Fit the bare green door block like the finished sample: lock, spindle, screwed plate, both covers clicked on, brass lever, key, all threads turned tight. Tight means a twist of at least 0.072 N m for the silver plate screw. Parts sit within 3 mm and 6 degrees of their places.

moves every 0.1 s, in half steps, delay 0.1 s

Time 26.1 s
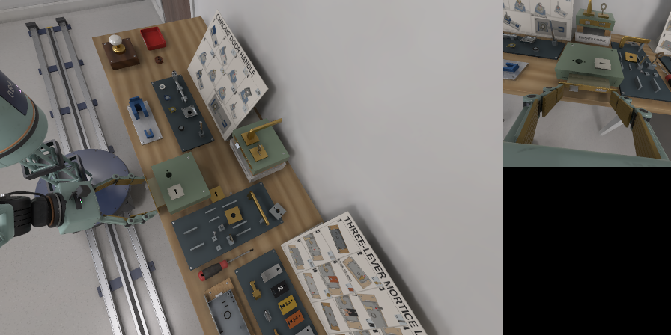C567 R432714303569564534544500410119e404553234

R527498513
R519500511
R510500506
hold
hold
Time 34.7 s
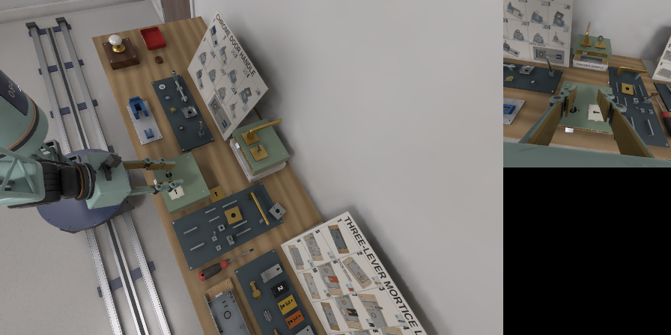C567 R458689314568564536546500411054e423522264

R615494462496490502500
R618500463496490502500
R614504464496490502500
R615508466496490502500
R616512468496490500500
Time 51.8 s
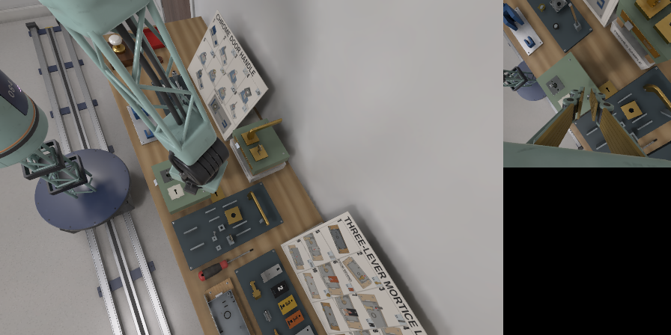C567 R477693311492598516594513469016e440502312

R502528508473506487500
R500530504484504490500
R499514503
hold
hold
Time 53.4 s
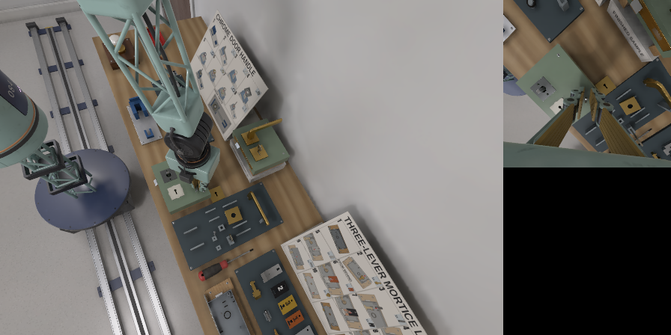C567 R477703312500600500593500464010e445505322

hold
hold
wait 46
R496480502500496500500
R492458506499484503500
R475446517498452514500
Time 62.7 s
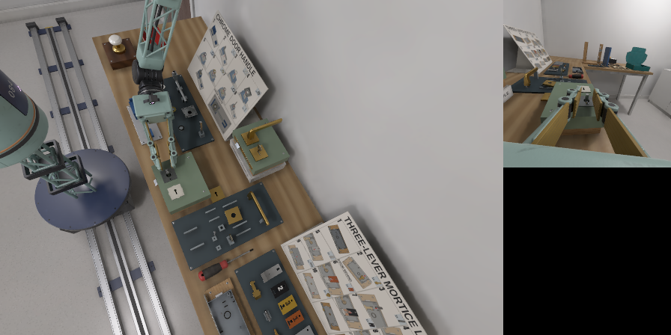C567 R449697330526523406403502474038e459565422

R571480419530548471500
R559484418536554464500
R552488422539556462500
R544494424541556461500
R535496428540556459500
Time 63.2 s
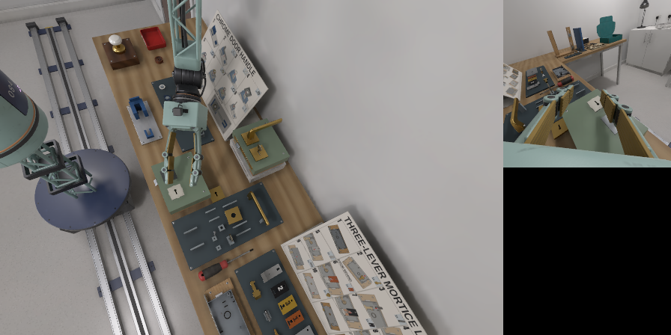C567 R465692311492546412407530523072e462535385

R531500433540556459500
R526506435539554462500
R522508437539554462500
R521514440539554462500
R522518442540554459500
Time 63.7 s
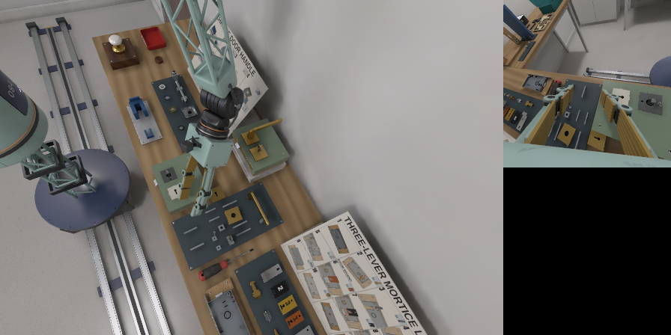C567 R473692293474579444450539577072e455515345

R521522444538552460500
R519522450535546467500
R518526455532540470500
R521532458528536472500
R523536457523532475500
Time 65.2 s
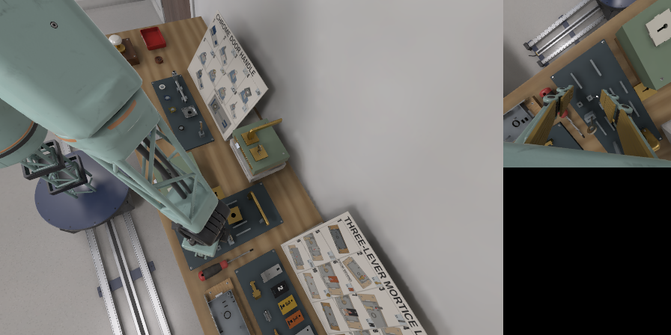C567 R487712268500600500527500596072e441522292

R503520501
R503526501
R500524500
R500516500
R499504498
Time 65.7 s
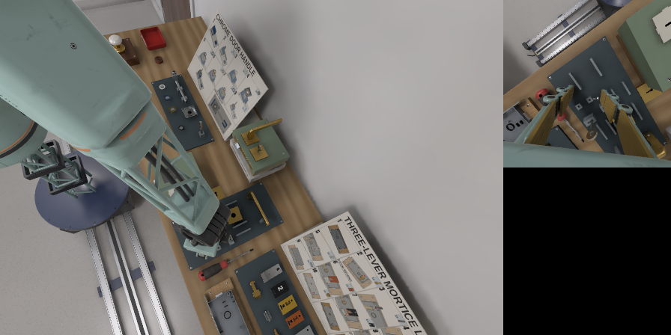C567 R487717268500600500527500596072e443526291

R495500498
R493500499
R492500497
R492500497
R492500497
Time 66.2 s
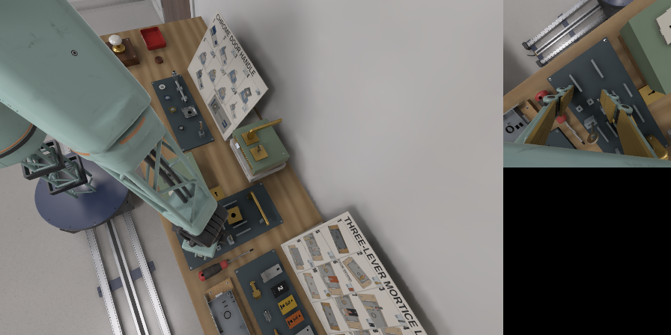C567 R486718267500600500527500596072e443526290

R495498498
R497494499
R500490500500502500460
R509474504499514498460
R518458509499528498460
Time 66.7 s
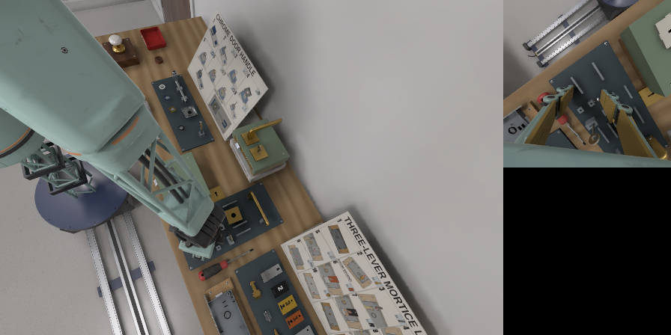C567 R485717267500600500528500596072e442525290

R522464520499548498460
R519482533500566500465
R507506539501564502500
R494522537504552503500
R493520522504530503500
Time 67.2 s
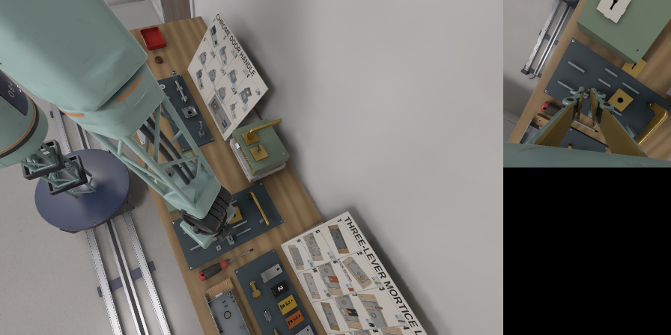C567 R489710273501600499568500573016e443519297

hold
R500498500
R499500498500500500500
hold
hold
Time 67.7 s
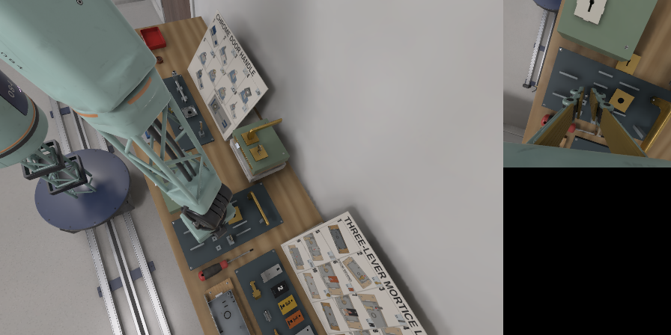C567 R488713276500600500578500563016e444521297

R501506502500518500500
R504512503500536500500
R505516504500542500500
R505516504500538500500
R501518502500522500500
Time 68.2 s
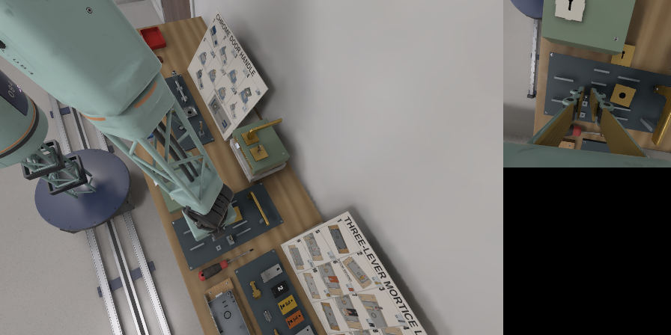C567 R489715276500600500589500545016e445523298

R500520500502508499484
R500512500
hold
hold
hold
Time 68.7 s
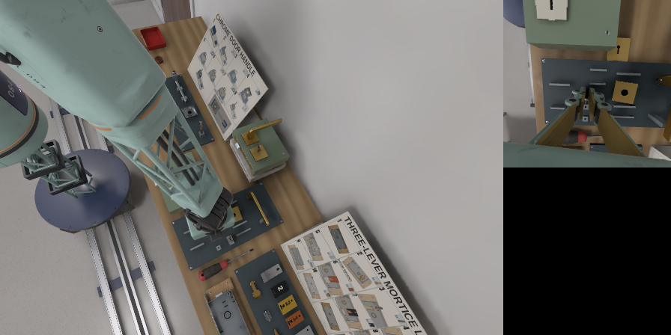C567 R489718277500600501594500535008e446526297

hold
hold
hold
R497480504
R493458508504500503500
R476444523516502505500
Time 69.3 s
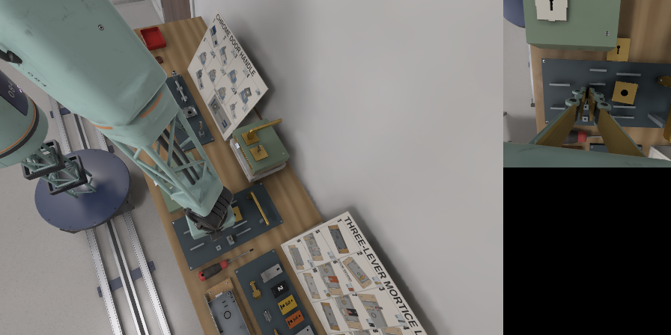C567 R489717277500600501594500535007e445525297

R462444540529504508500
R455444548543506510500
R450446552559508515500
R454456550571510516500
R455464548576512517500
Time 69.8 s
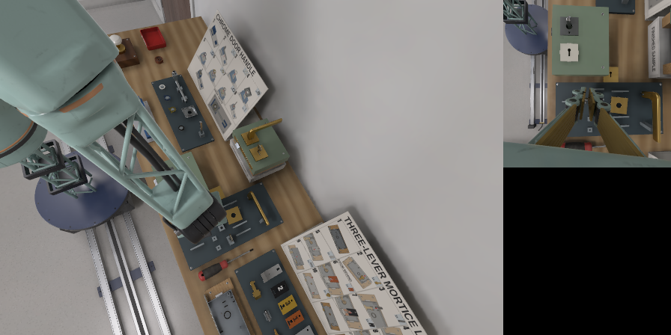C567 R479702288494596527595498530007e438515291

R454468546578512516500
R452476547578512516500
R448482549580514516500
R438490559578514516500
R426500571575514516500
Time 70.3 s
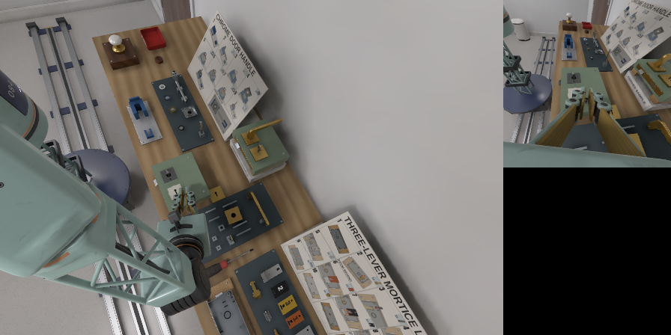C567 R466694301487559580598497518007e433540267

R437520566556510512500
R460540541532506506500
R481536521
R493516508
hold
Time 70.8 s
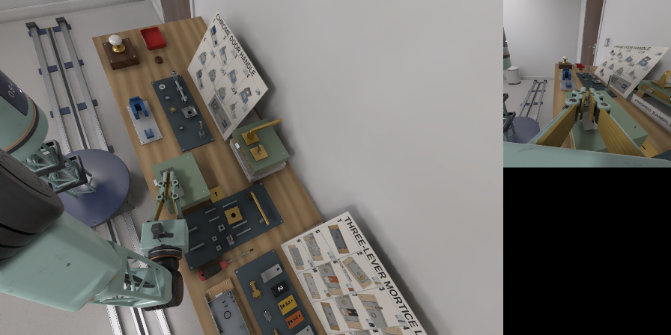C567 R453699314490521597599500510007e432570257

hold
R499500498
R497502499498498501500
R497508499
R500512500
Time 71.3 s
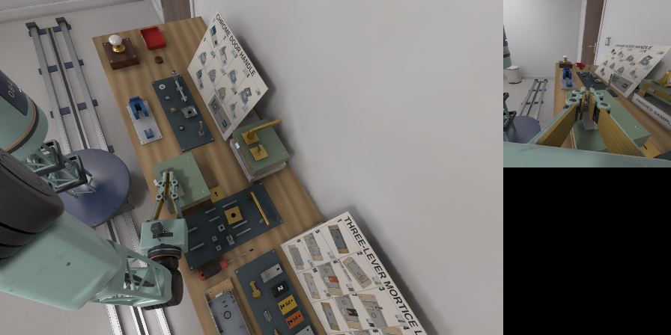C567 R452700314490522597599500511007e432569257

hold
R501508502
hold
hold
R501502502
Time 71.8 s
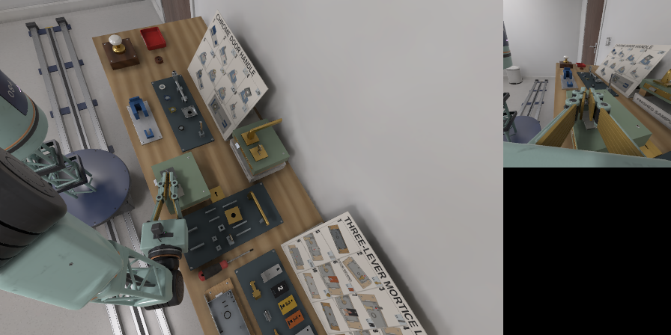C567 R452700314489522597599500511007e432570257

R501496502
R503494501
R503498501
R502506499
R500512500
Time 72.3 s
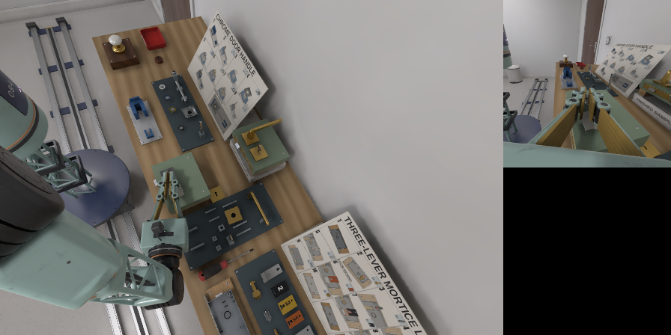C567 R452700314489523597599500511007e432568258

hold
R500508500498502501500
hold
hold
R500504500
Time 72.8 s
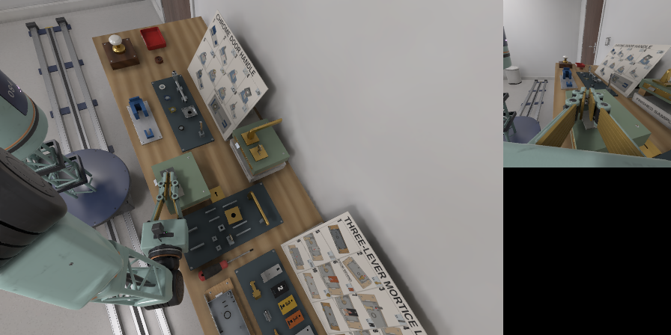C567 R452700314490522597599501510007e432570257

R500502500
hold
R501502502
R498502501
hold
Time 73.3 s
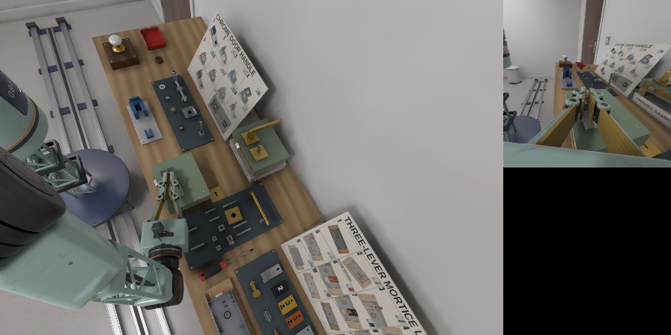C567 R452700314490523597599501510007e432569257

hold
R499500498
hold
R501500497
R504500498
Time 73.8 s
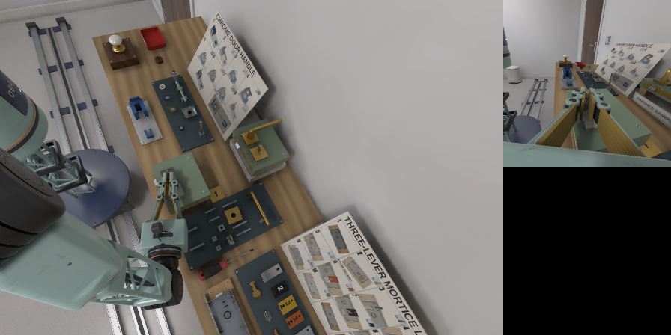C567 R452701314490523597599501510007e432569257

R504500500
hold
R503500501
R501500502
R498500501
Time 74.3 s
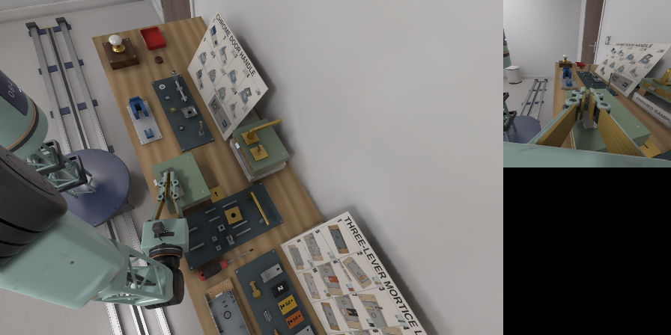C567 R453701315490523597599501510007e432570257

hold
R497500499
R497500499
R498500496
R499502498
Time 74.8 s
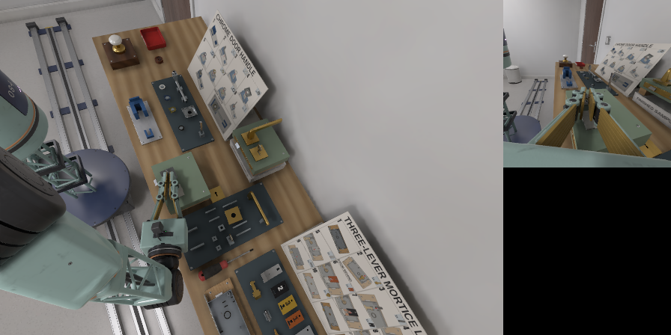C567 R452701314490523597599501510007e432569257

R503506501
hold
hold
R500496500
R500492500
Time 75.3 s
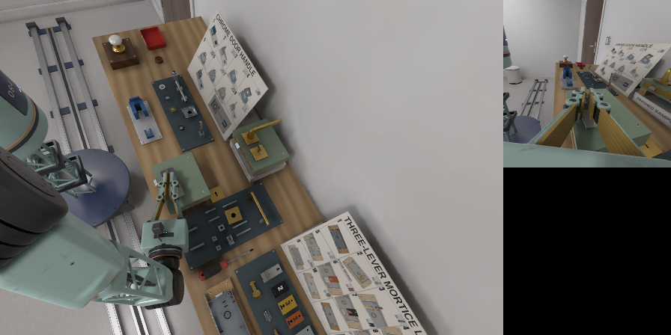C567 R452701314490522597599501510007e432570257

R500492500
hold
R500506500
R500512500
hold
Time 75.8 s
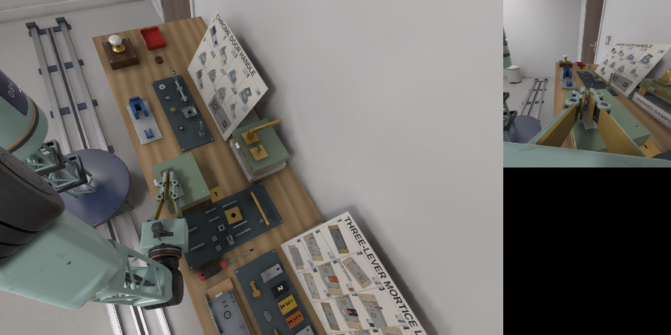C567 R452700314490523597599501511007e432569257

R500504500
hold
hold
R502496499
R502492499
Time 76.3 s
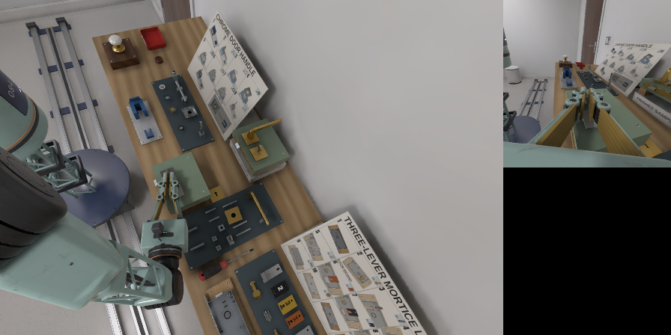C567 R452701314490522597599501510007e432570257

R500492500
R499496498
R499506498
R500512500
R500510500
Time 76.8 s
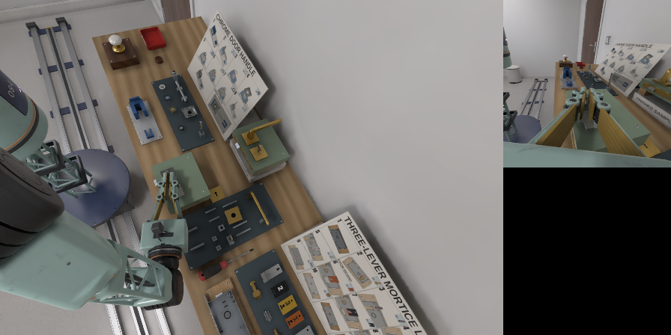C567 R452700314490523597599501510007e432569257

hold
hold
R500502500
R501498502
R499498503
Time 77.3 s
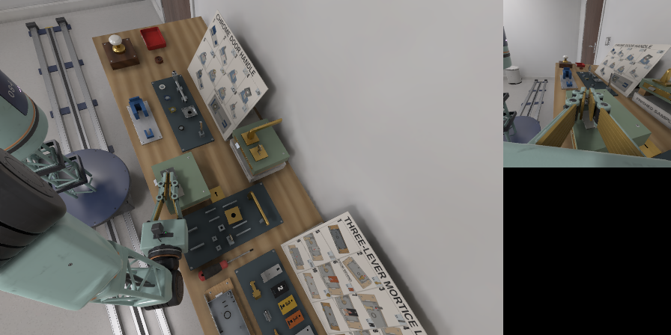C567 R452700314490522597599501510007e432570257

hold
R500502500
R500504500
hold
R500502500
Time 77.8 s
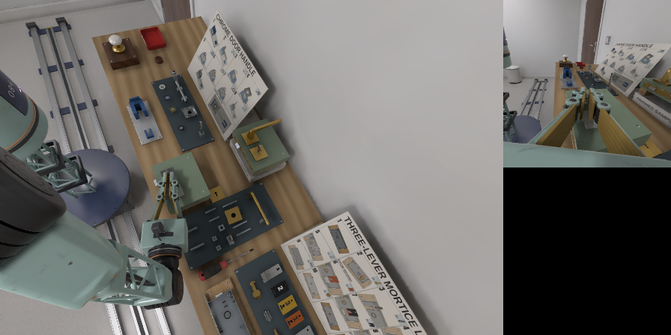C567 R452701314490523597599501510007e432569257

R500504500
R500506500
hold
hold
hold
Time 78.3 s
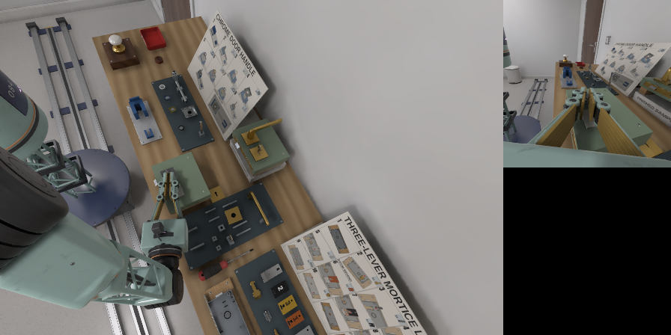C567 R452702315490523597599501510007e432571257

R500504500
R500506500500500500510
R500504500500500500507
hold
R500500500500500500500
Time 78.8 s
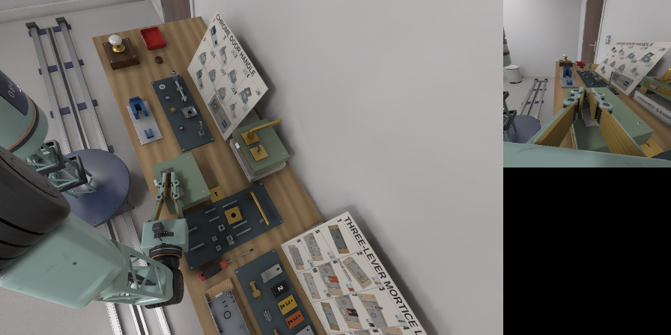C567 R452702315490523597599501510017e432571257

R500500500
hold
hold
R503480479500500500529
R508462453500504500500
R513462419502514499500
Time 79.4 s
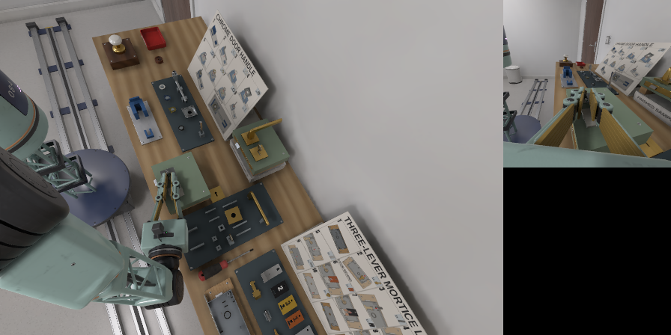C567 R452701313490522597599501511014e432570257

R518476399504524498500
R521492386507538496500
R521500386507550496500
R520508384509562495500
R523514383508570494500
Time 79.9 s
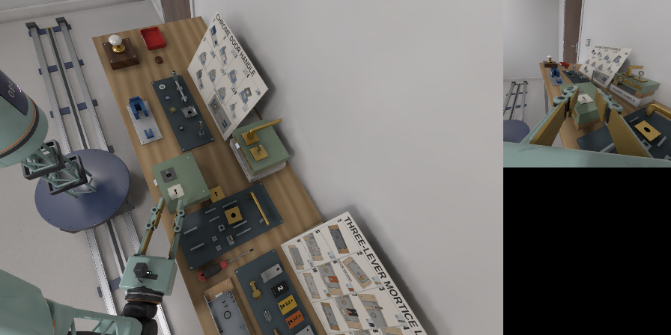C567 R457695286516520597599499484043e414569239

R525520382510576493500
R529524384509576495500
R535530388509572495500
R541534392506566495500
R549542399505554497500
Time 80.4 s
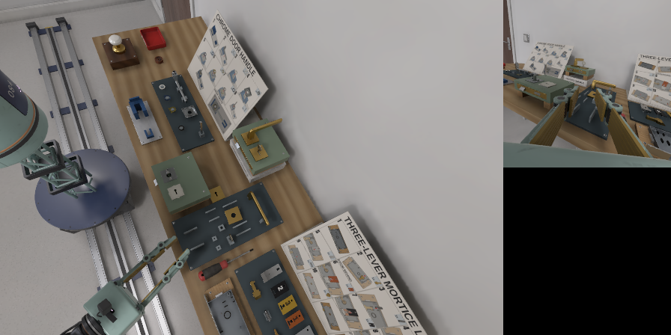C567 R465700255571510569570499428043e390577222

R555546414504542498500
R560546450502526499500
R552542487500514500500
R532526502
hold
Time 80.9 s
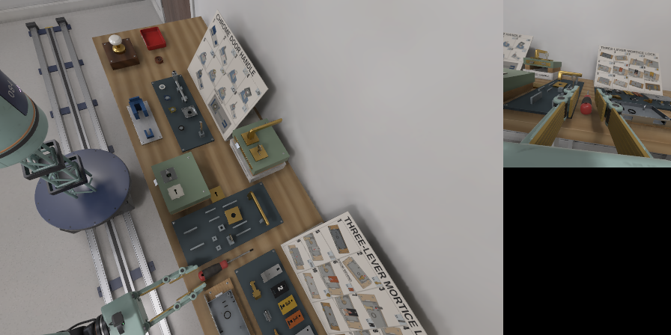C567 R479711237588506547547500412043e391591222

hold
hold
hold
hold
R521514510498504501500
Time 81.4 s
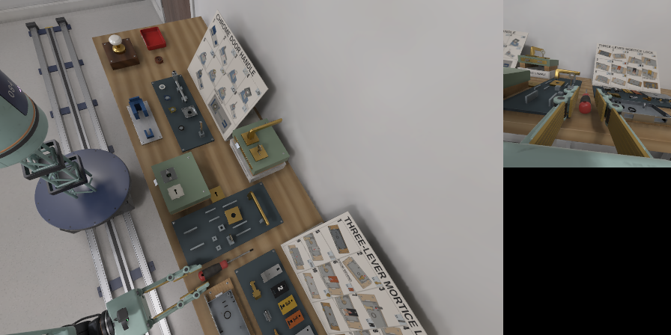C567 R481712237589507545545500411043e392592222

R539528519
R538530521
R525520514500502500500
R518514509
R517512507
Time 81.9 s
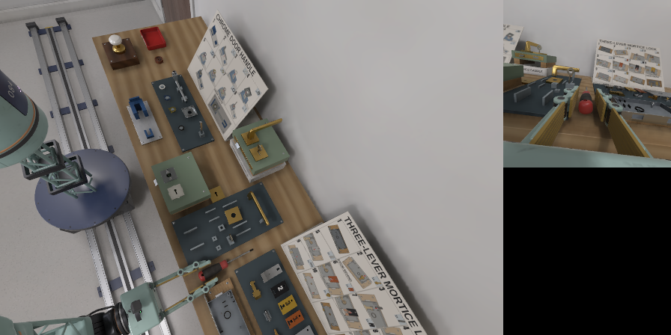C567 R488717241590507543544500410043e397596226

R509508504
hold
hold
R500500500500502500460
R500500500500500500460
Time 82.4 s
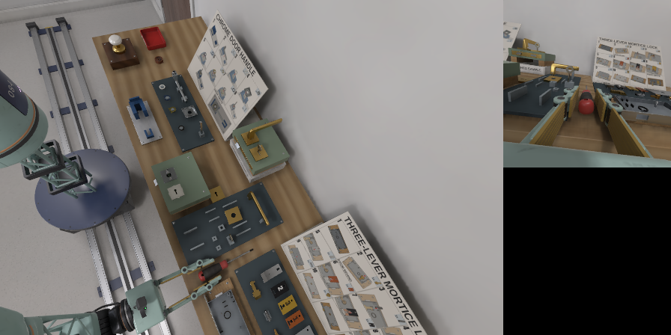C567 R490719242590507543543500410043e399598228

R500500500500500500460
R500500500
R500500500500500500467
hold
hold
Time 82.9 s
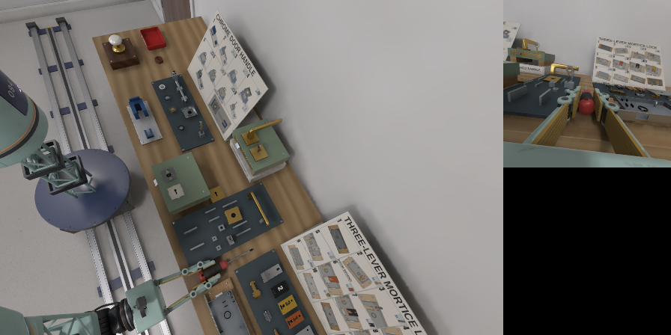C567 R490719242590507542543500410031e399598228

hold
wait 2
R498468501
R496432502496498500500
R488404508480488501500
R481394512465474498500
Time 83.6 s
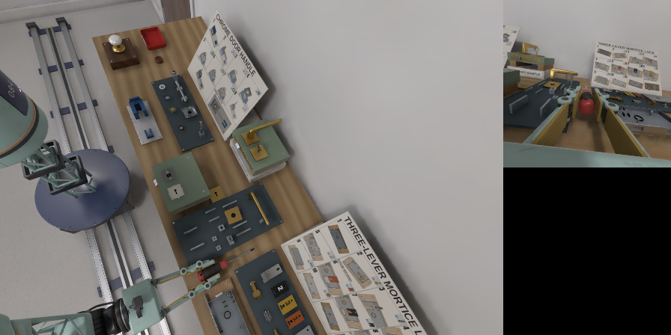C567 R489710242590509542542497409031e399590227

R479396511449462492500
R480404510437454487500
R485412510431448483500
R491416513427444483500
R497418517425440480500
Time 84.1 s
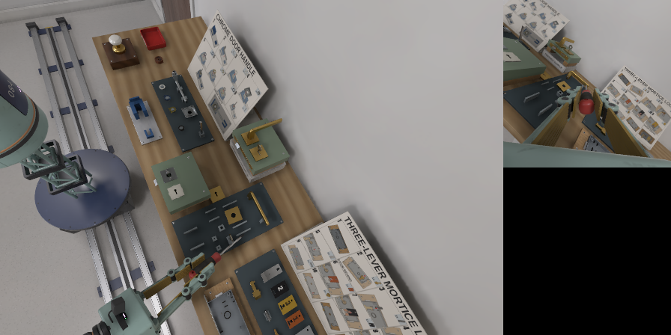C567 R484684246573529561566448446031e397553230

R502422521424436478500
R504426525424432478500
R507428532426428477500
R509430540427422476500
R510436546433418478500
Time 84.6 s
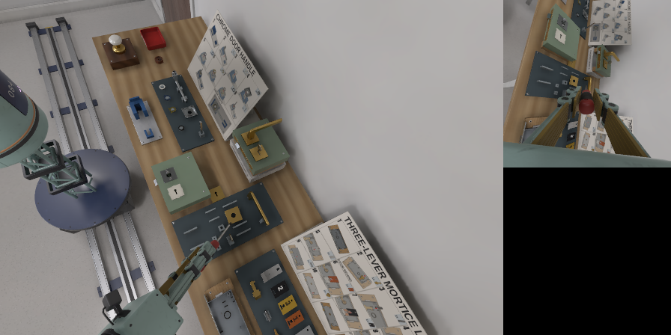C567 R485664253543563564557425535031e403517248

R508440552435414479500
R508446556440410479500
R506450560444408482500
R506458564447406484500
R501462569453402486500
